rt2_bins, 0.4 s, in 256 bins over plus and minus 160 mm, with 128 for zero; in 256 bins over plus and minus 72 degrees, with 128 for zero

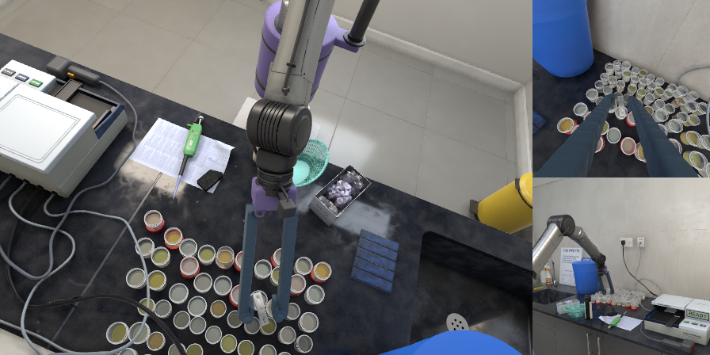R 1020 223 65, 53 25 -81, 42 -91 0, 42. Camera 1156 162 828, -51 -5 -86, -35 93 15

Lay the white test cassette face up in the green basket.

0 126 131 128 128 128 128 232
